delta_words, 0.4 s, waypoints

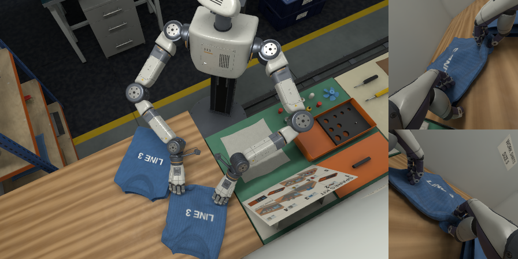R -118 1379 319, 1 93 -37, 3 -37 -93, 8, tips 16 39 122, 21 61 125, 4 63 125, -13 62 121, -27 64 109. L 69 1380 296, -6 99 -8, 56 10 82, 58, tips 15 -11 125, 21 -83 125, 4 -83 126, -12 -84 122, -27 -86 110. Base. Camera 2201, -4 91 42, 100 4 0

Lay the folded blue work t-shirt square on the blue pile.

R away 7 tipaway 3 open 26t499481502i500508501m500508501r500509500l500510500 L down 1 open 1t500500500i500500500m500499499r500500500l500500500 B500500500
